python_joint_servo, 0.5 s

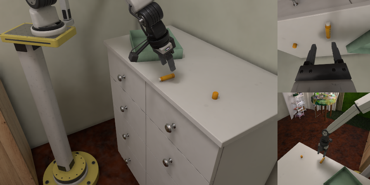R joints 17 39 99 34 35 -88, 613 -86 74, 27 26 -93, -70 72 0, 42. Camera 708 -773 441, -23 79 -57, 96 27 -2
arm.servo_j([0.290, 0.684, 1.734, 0.599, 0.612, -1.536])
arm.gripper.move(0.042)

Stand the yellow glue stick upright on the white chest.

arm.servo_j([0.293, 0.703, 1.808, 0.680, 0.542, -1.639])
